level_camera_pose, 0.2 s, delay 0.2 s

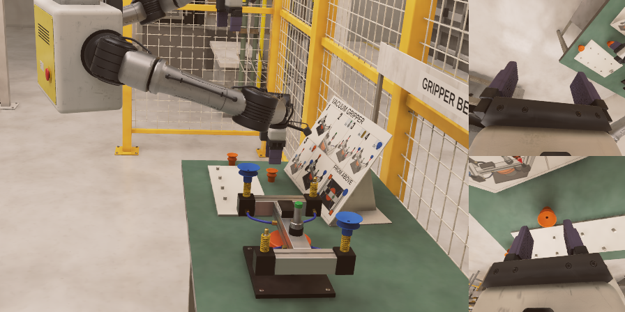R 164 664 1842, 0 100 0, 11 0 -99, 54. L -1 312 2216, 0 100 0, 45 0 -89, 94. Camera 740, 2 34 94, 100 -6 0
R541666711500600500511500401054 L500578804500600500545500411094

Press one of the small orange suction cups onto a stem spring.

R541668710500600500511500401054
